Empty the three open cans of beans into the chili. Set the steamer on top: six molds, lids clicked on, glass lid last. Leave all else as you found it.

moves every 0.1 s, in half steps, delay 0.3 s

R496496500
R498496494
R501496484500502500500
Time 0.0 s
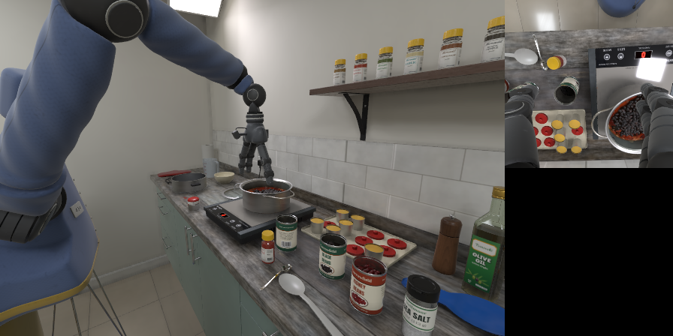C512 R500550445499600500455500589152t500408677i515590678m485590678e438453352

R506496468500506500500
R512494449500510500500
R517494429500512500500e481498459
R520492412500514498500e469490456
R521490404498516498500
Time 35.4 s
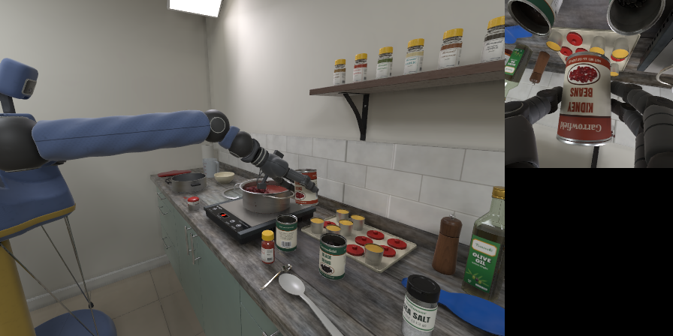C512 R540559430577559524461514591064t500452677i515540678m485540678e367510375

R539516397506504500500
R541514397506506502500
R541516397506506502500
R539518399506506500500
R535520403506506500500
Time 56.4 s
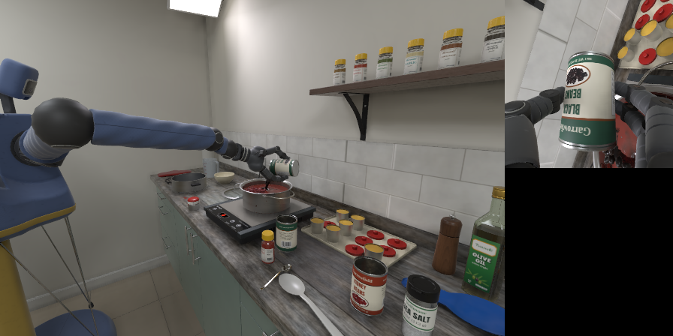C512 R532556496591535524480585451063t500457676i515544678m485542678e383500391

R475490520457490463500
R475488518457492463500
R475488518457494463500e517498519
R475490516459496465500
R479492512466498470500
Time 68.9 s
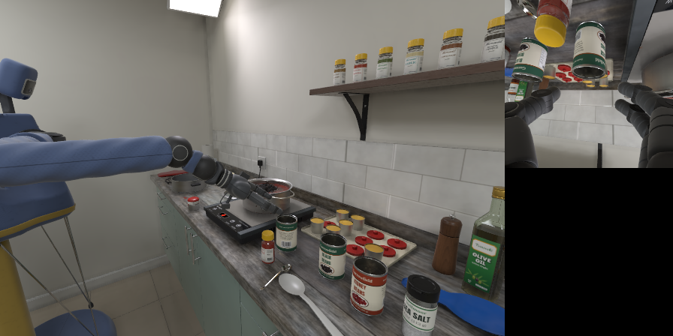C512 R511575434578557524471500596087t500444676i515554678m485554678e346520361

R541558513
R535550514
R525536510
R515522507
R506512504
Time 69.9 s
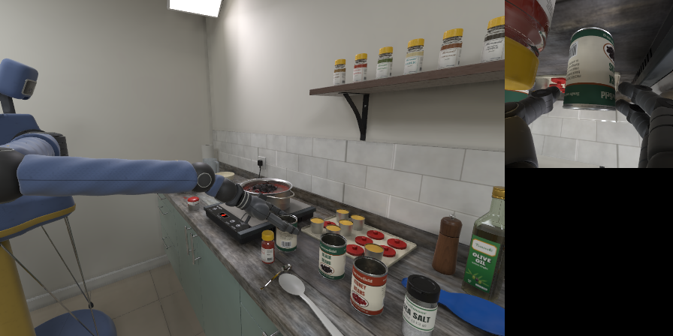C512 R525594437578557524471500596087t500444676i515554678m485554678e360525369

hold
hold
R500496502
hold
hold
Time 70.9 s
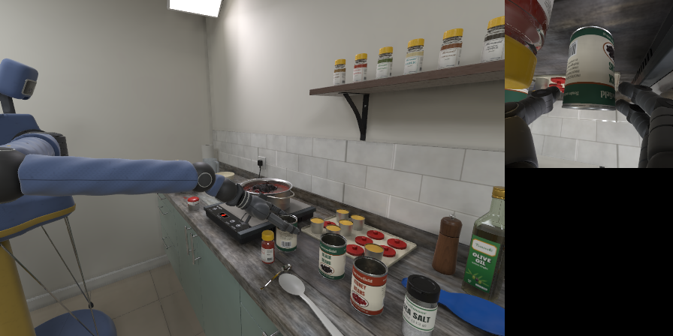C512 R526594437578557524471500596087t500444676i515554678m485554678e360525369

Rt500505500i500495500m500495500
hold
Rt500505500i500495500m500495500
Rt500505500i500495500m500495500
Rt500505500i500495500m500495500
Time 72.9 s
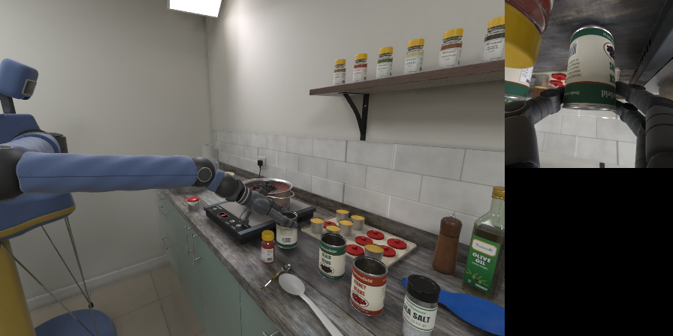C512 R526589437578557523471500596062t500458676i515545678m485541678e360524369

R498390504e513478509
R497392510e515480511
R498402522e523482516
R501420542e532490522
R503442564
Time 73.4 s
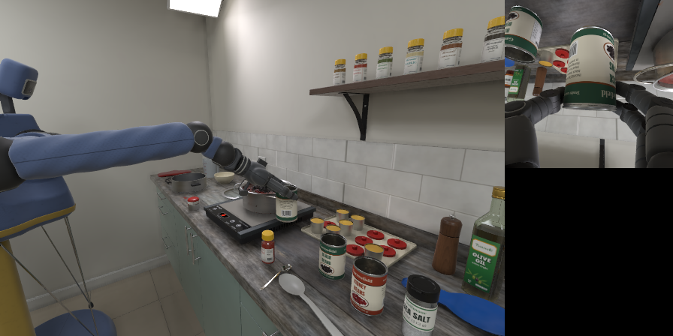C512 R525562438578557524471500596062t500458676i515545678m485541678e359519368

R504464586500502500500
R505482602
R506490610e557504546
R503492606e555508546
R502494592500502498500e549508543
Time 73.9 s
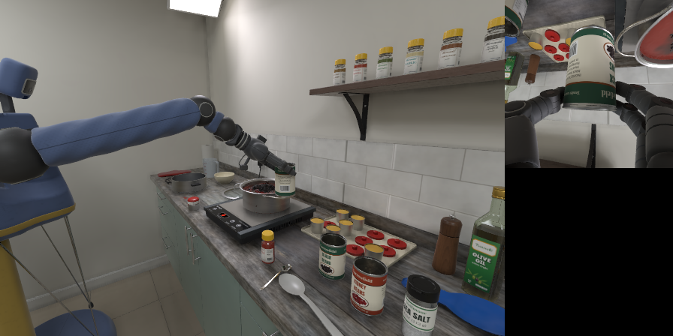C512 R526547453578558523472500596062t500458676i515545678m485541678e366516374

R501492576e543508539
R500494554e532508530
R498492532e519502519
R497494512
hold
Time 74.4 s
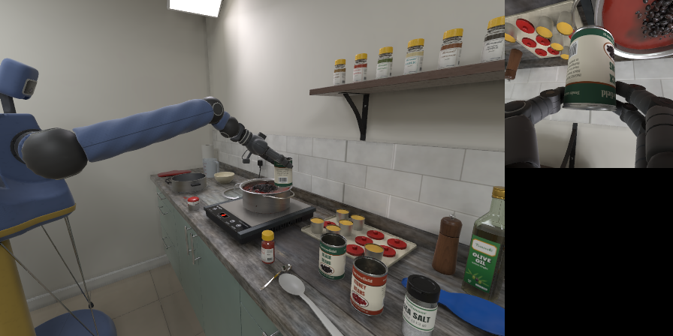C512 R528547478579557522473500596062t500458676i515545678m485541678e380517385

hold
hold
hold
hold
R496494498
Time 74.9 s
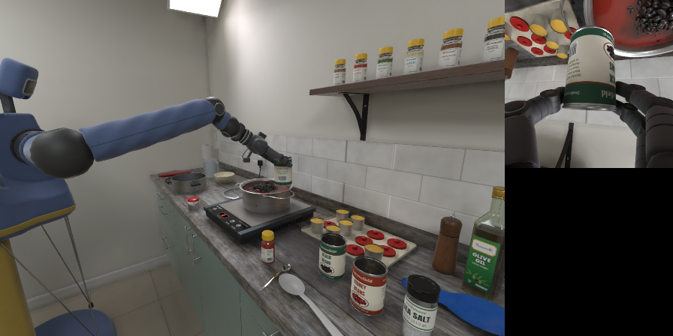C512 R528547480579557522473500596062t500458676i515545678m485541678e382517387

hold
hold
hold
hold
hold
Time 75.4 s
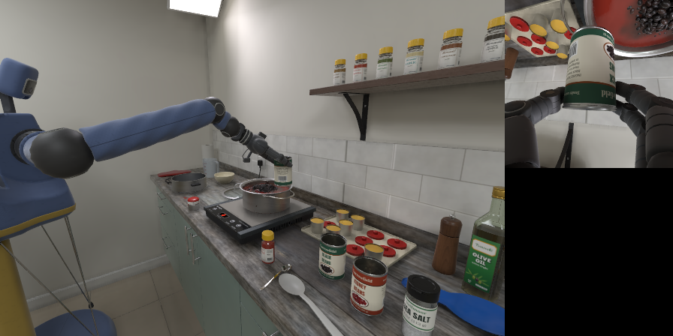C512 R528547480579557522473500596062t500458676i515545678m485541678e382517387

hold
hold
hold
hold
hold
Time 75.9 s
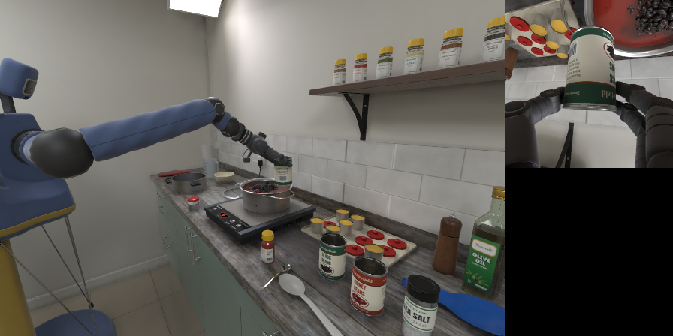C512 R528547480579557522473500596062t500458676i515545678m485541678e382517387

hold
hold
hold
hold
hold
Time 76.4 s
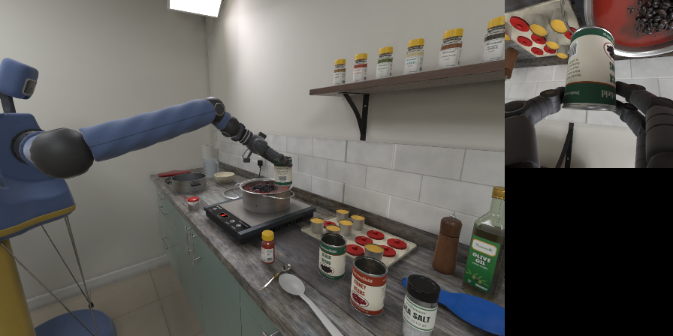C512 R528547480579557522473500596062t500458676i515545678m485541678e382517387

hold
hold
hold
R494494498494496500500
R494494500488492499500
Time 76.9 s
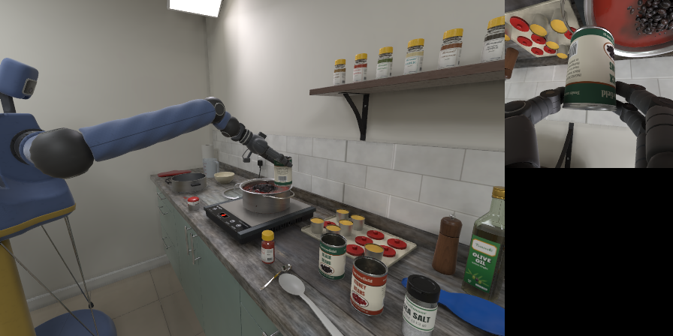C512 R528547480579557522473500596062t500458676i515545678m485541678e382517387

R496494502480484495500
R496496502472478494500
R496496504461472493500
R497498510455468491500
R501498514455466489500
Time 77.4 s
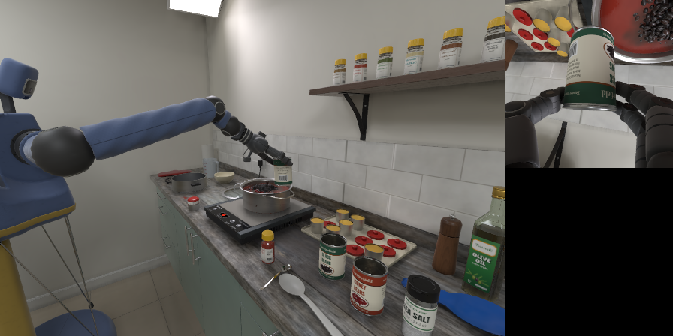C512 R528547481578558523465511593062t500458676i515545678m485541678e382516387

R503500514455466489500
R505502512455466487500e509496511
R505504510455466485500
R505504508457466485500
R503504508457466483500
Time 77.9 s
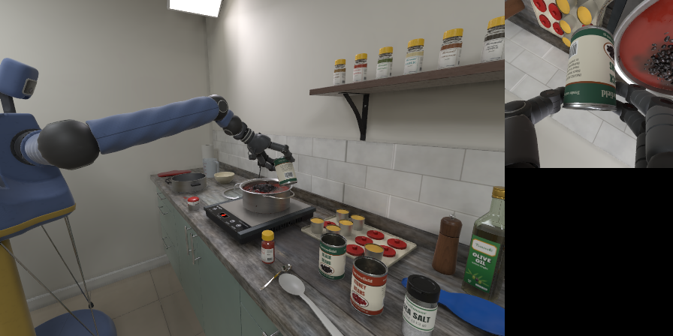C512 R529548483576561522443548566062t500458676i515545678m485541678e384512390

R501506510457466481500
R499508512456466479500
R499508512458468477500
R497510512458470475500e494490494
R493512513460472471500e489490491
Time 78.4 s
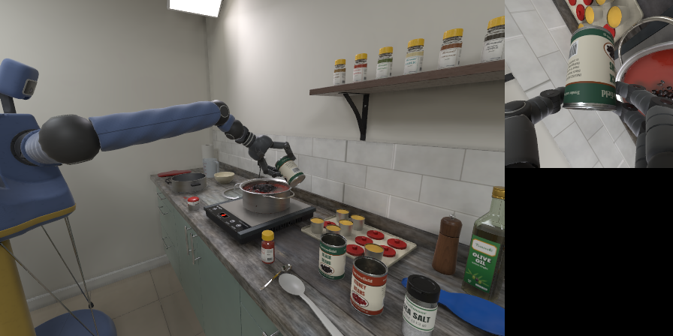C512 R531551486578558522438576521062t500458676i515545678m485541678e385509391

R491514513460474467500e487488489
R489512513459476465500e487482491
R487510515459476465500
R485508513459478465500
R483506513459480463500
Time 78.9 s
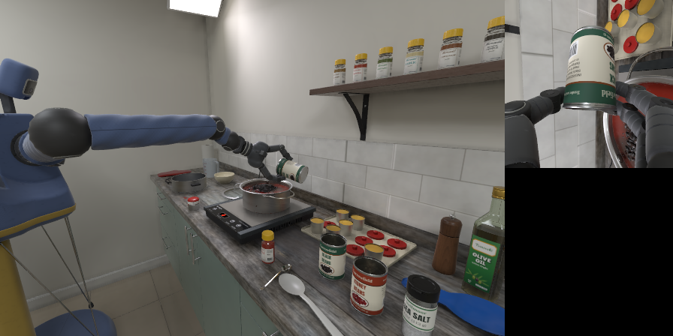C512 R531555490586546523459588475062t500458676i515545678m485541678e382506389

R481502511459484463500
R481500509457486463500e502486506
R481498509457488463500
R483496509457490461500
R483496509455492461500
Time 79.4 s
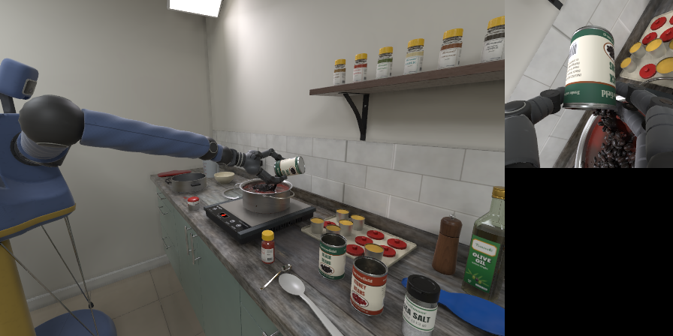C512 R528557494593527525494578438062t500458676i515545678m485541678e379499388

R484496507455494463500
R488494503462496467500e524504524
R490494501468498470500e524510522
R494494500476498478500e522512521
R496490500485498485500
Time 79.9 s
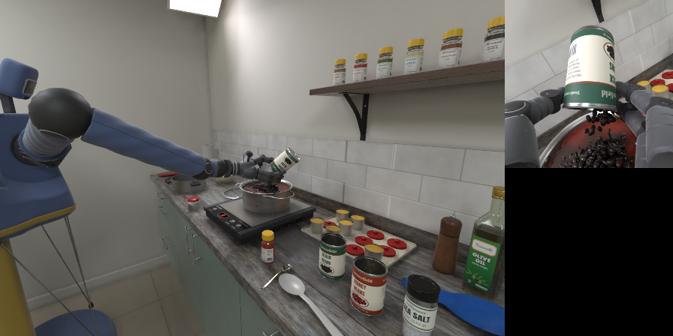C512 R524556496596506526521544413062t500458676i515545678m485541678e382494392

R496458500493500492500
R496438500
R496480500
R496534500e517522509
R500512500
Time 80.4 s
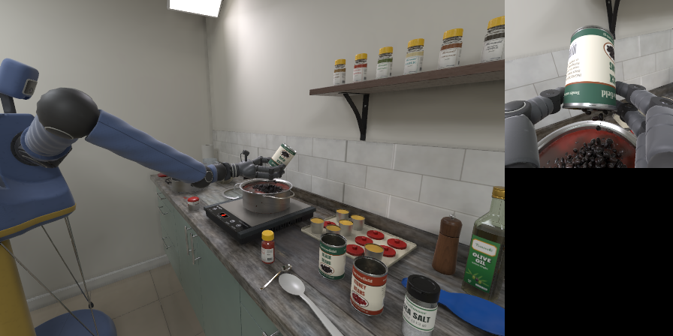C512 R524551496596497527527526407062t500458676i515545678m485541678e384494394

R500460498500500498500
R494482498
R492530501
R498510500
R502462500
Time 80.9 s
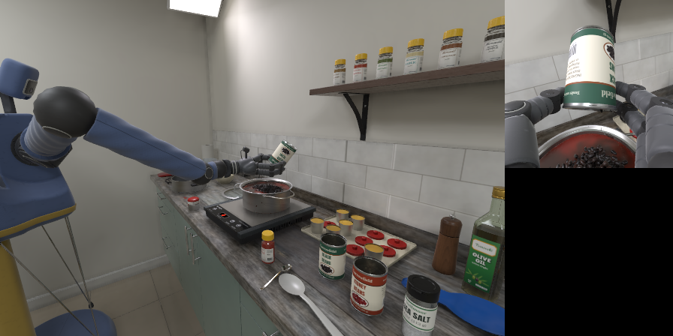C512 R524549496596496527527526407062t500458676i515545678m485541678e383493393

R496484498e498506494
R492536499
R496546500
hold
R498498500
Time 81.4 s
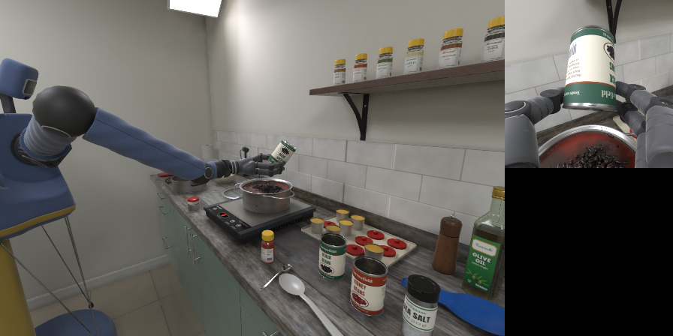C512 R523551496596497527527526407062t500458676i515545678m485541678e383493393

hold
hold
hold
hold
hold
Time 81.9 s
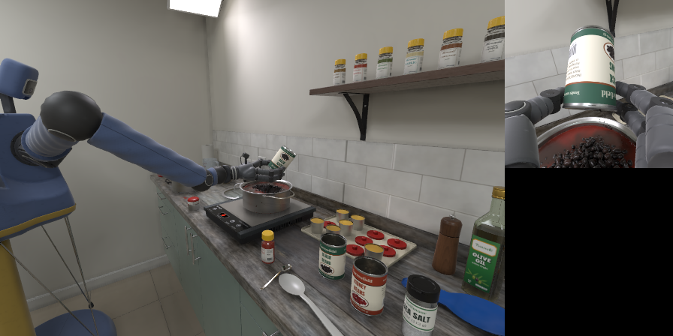C512 R524556496596496527527526407062t500458676i515545678m485541678e385496395

hold
R496496498502500502500
R498496498511500509500
R502496498523502520500
R508496495540504533500
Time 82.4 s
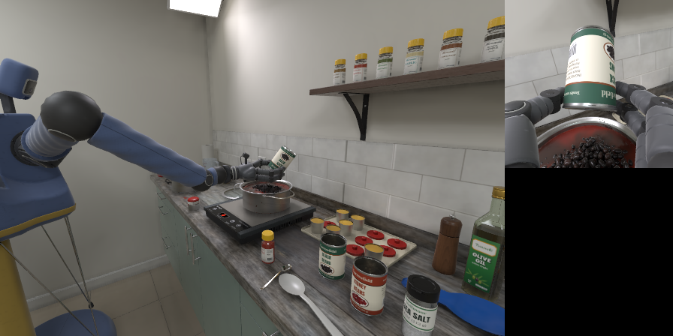C512 R524556496596497527527526407062t500458676i515545678m485541678e385496395

R510496493553506542500
R511494489557510546500e482520475
R513492485560514550500e488532479
R515490483560516550500
R515488481562522552500
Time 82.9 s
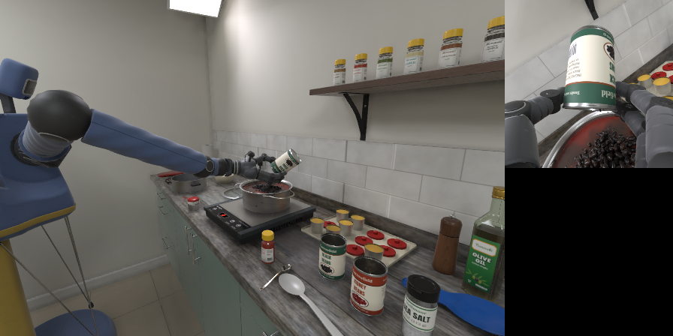C512 R526557495596513525513560421062t500458676i515545678m485541678e382496391

R515480479564528554500
R511474479566534555500
R506472475570540553500e525538518
R500470472572546549500e525540518
R495472456573550543500e510532505
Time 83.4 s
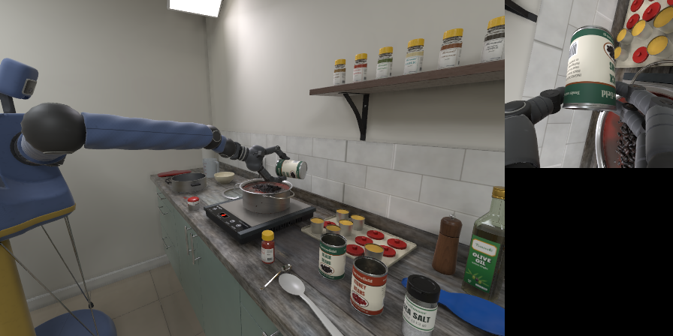C512 R530555490588542523466589469062t500458676i515545678m485541678e380503387

R490476439571550535500e491518489
R485480407564548526500e468514466
R484484385557542518500e448514450
R483488367553540516500e436516442
R480494365551536514500e438522446
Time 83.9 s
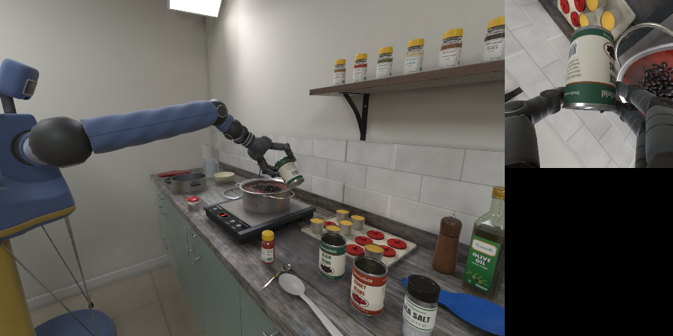C512 R530549478578559523438564546062t500458676i515545678m485541678e382511387

R483510379549536513500e445530454
R487530399547536513500e453538463
R493564432541530511500e466544474
R495592462533524510500
R499608484520516505500
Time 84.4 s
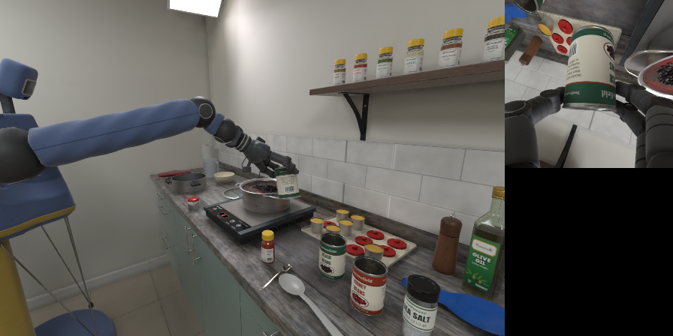C512 R526550445578558524456523587062t500458676i515545678m485541678e366516373

R498614498510508501500
R496610502
R496600502
R496578500500500500500
R498556500
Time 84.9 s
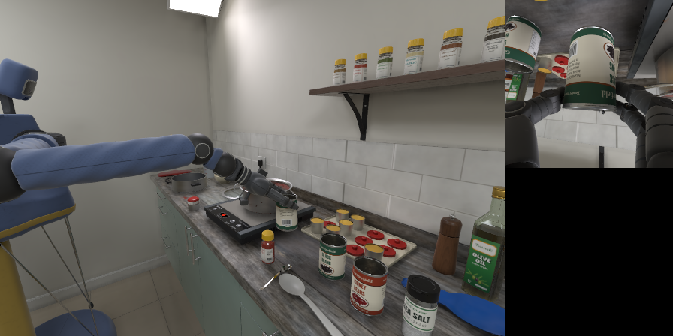C512 R526577437578557524471500596062t500458676i515545678m485541678e359525368

R498534502e508528505
R496518502e506530506
Re506518506
R498498500
hold
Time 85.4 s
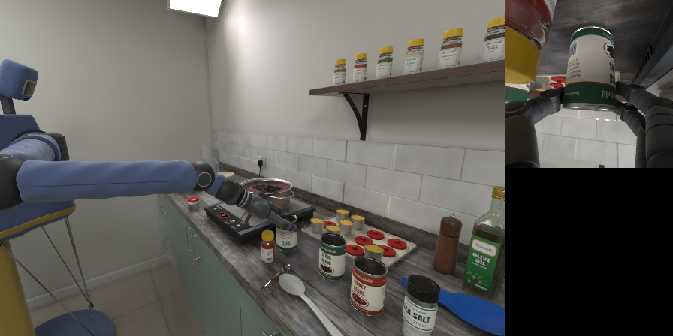C512 R525594437579557524471500596062t500458676i515545678m485541678e359529368

hold
hold
hold
hold
hold
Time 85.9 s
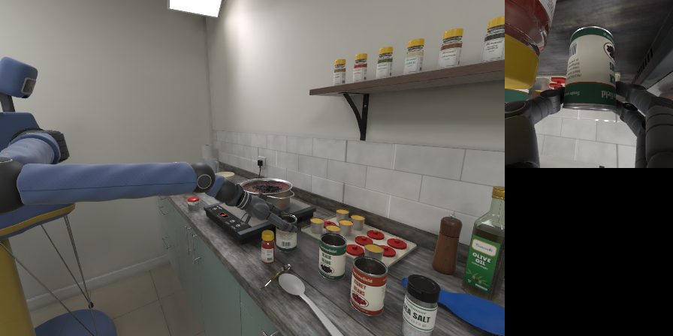C512 R525594437578557524471500596062t500458676i515545678m485541678e359531368

Rt500530491i500475495m500476494
Rt500511498i500491499m500491499
R498496502t500499500i500501500m500501500
Rt500498500i500502500m500502500
Rt500498500i500503500m500503500
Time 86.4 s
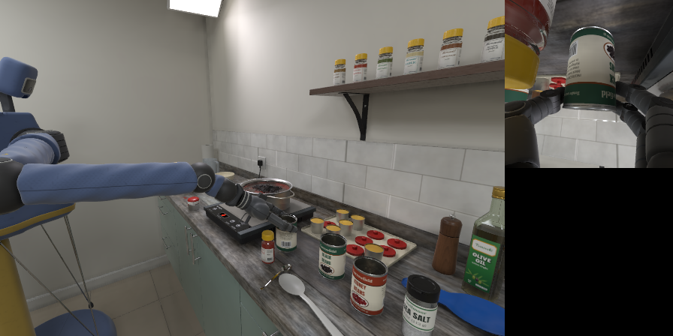C512 R525594437578557524471500596063t500457676i515545678m485541678e359531368

Rt500497500i500504500m500504500
Rt500488500i500510500m500512500
Rt500490500i500508500m500510500
Ri500504500
Rm500502500
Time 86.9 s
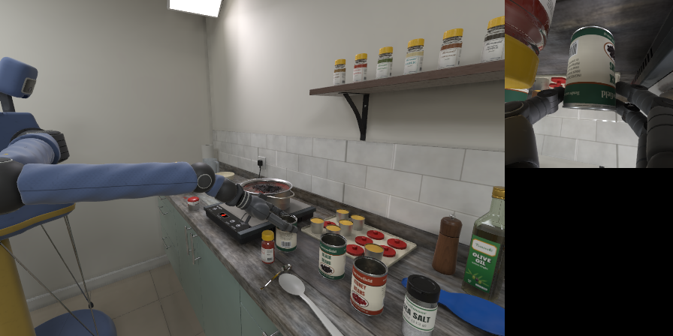C512 R525594437578557524471500596072t500453676i515549678m485546678e359531368

Ri500499500
hold
R496494500
R492484499
R484468497
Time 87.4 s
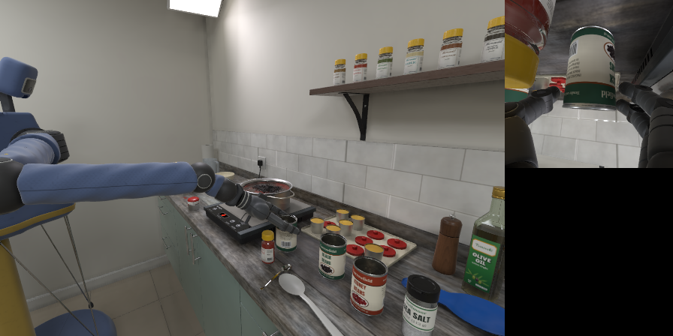C512 R525594437578557524471500596088t500444676i515555678m485554678e359531368

R471446492
R459426491e473488482
R449414494500498500500e469492482
R444412502498494500500
R440422524494486496500
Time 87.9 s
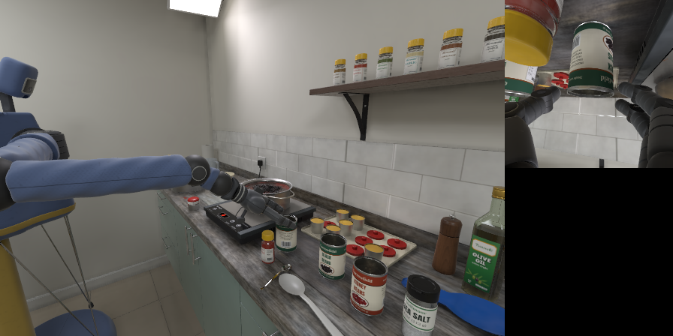C512 R521586436579557523471501596088t500444676i515555678m485554678e356529366

R433444547490478495500
R427464575485470491500e475494486
R423480596481462489500e481500491
R419492606479458487500
R419496608479456487500
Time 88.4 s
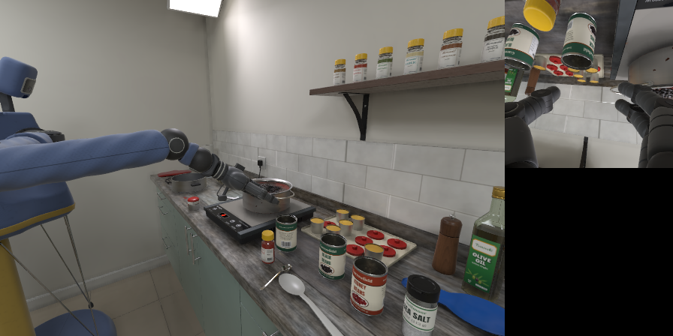C512 R505567441577556529461507592088t500444676i515555678m485554678e345524361

R419498608479456487500e500492500
R420498610479456489500e510492505
R420498610479456489500e515486507
R420500610479456487500e521488511
R420496610479456487500e527486514
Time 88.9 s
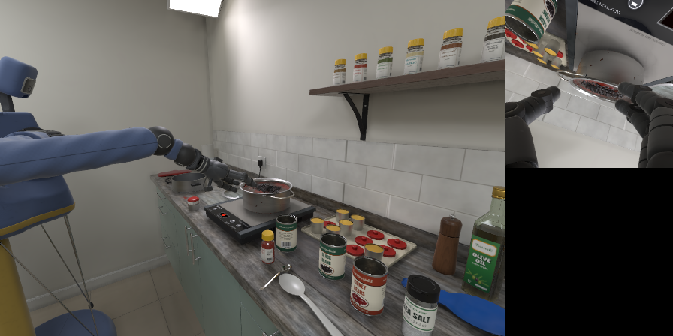C512 R484566469570555546433529568088t500444676i515555678m485555678e341522358

R422496610479456489500e535482518
R422498610479456489500e542484521
R422496610479456489500e548484525
R419498608479458489500e554486530
R419498608479458489500e563484540
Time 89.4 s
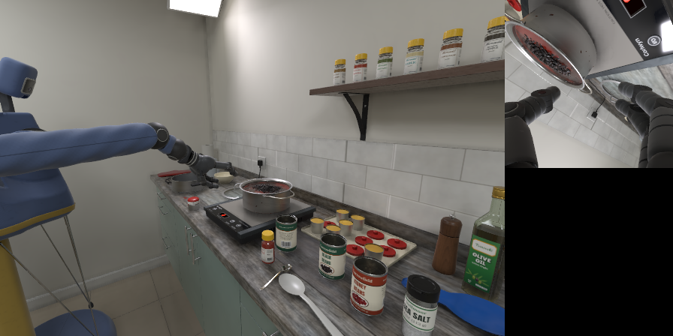C512 R463566498555559559417547530088t500444676i515555678m485555678e346517361

R420496610479456487500e572488549
R422496610479458487500e578494555
R422498610479458489500e587498566
R419502608479458489500e589500574
R419508608479458489500e594508586
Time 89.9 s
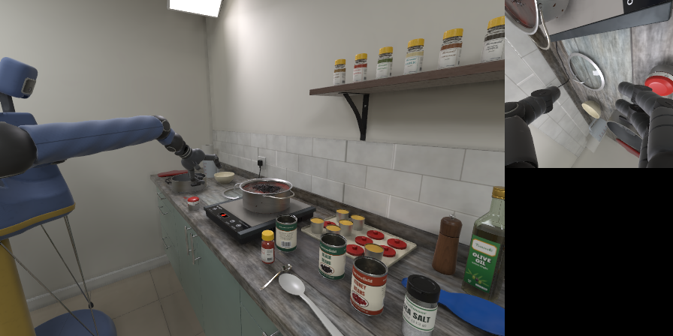C512 R442566526538566565420558487088t500444676i515555678m485555678e362513371

R421512606479458487500e597516597
R425516602479460487500e596522604
R427518599481462489500e590524612
R428518593481464491500
R432518589481464491500
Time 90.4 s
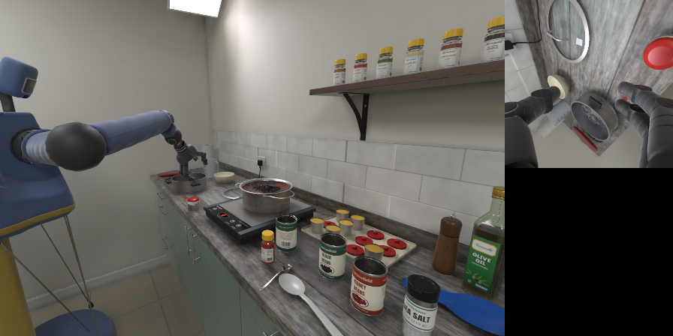C512 R421569555521576562439560448088t500444676i515555678m485555678e387514392

R434516589481464489500
R434518587483466489500e566534636
R434516585483468489500e556528638
R434516583483468489500e548522647
R438516581483468491500e538518646
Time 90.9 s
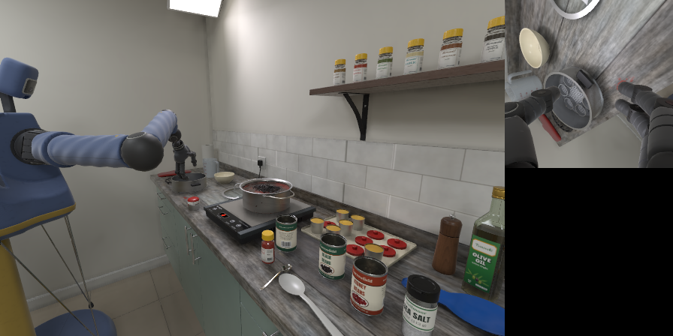C512 R403575579509584554466553422088t500444676i515555678m485555678e410523426

R450512564485476493500e524510609
R467506540492484495500e513492567
R479502518496492496500e504488526
Re500496504
hold
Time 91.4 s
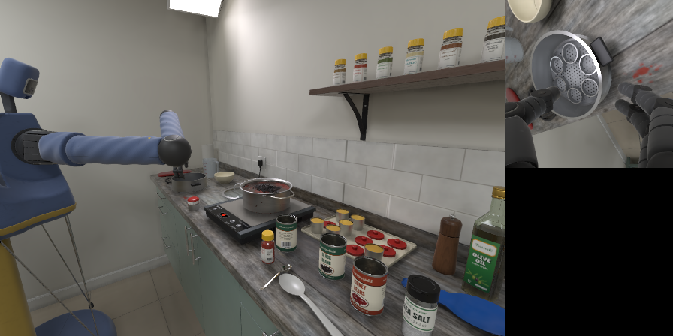C512 R389580599502590543492543410088t500444676i515555678m485555678e422528463

hold
hold
hold
hold
hold
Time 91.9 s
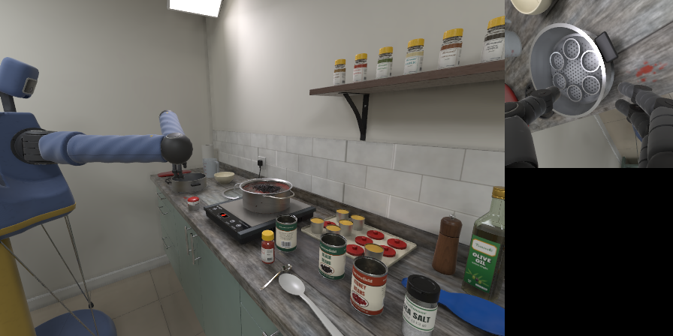C512 R387581600502591542495542409088t500444676i515555678m485555678e423526468

hold
hold
hold
hold
hold
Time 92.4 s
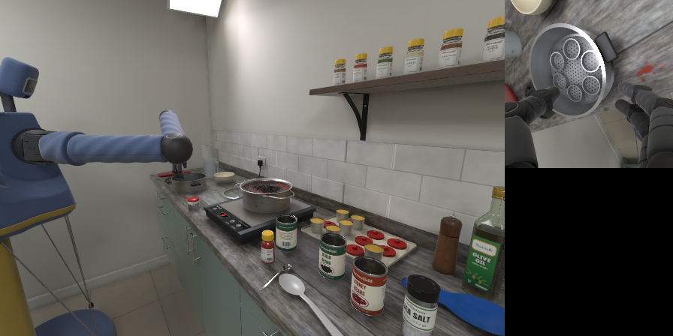C512 R387581600502591542495542409088t500444676i515555678m485555678e423526468

hold
hold
hold
hold
hold
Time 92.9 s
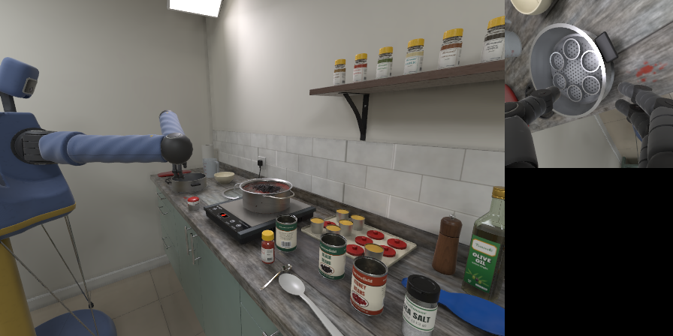C512 R387581600502591542495542409088t500444676i515555678m485555678e423526468

hold
hold
hold
hold
R496508498t500503500i500497500m500498500
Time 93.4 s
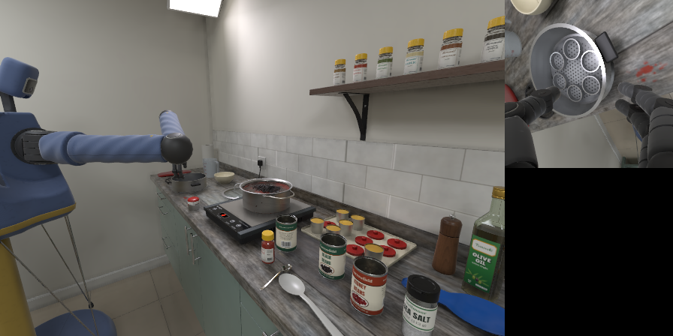C512 R387581600502591542495542409088t500444676i515555678m485555678e423526468

R494522496t500506500i500495500m500495500
R494544494i500495500
R494560494t500505500i500495500m500495500
R496570494t500505500i500495500m500495500
R496570496t500505500i500495500m500495500
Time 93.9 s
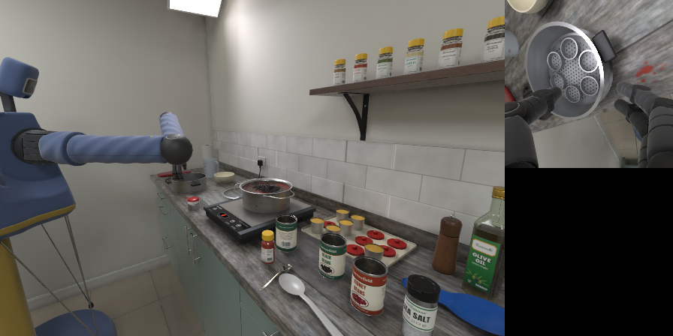C512 R387584600502591542495542409081t500448676i515551678m485552678e423527467

R496558498t500505500i500495500m500495500e498478474
R496540498t500505500i500495500m500495500
R496524498t500505500i500495500m500495500
R496514498t500504500i500495500m500495500
R498504500t500504500i500495500m500495500
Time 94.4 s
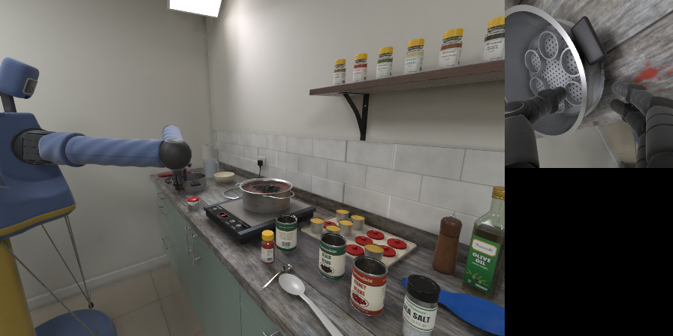C512 R387601599502591542495542409067t500455676i515544678m485545678e422531464

Rt500504500i500495500m500495500
Rt500504500i500495500m500495500
Rt500504501i500495500m500495500
Rt500504500i500495500m500494500
Rt500505500i500495500m500494500
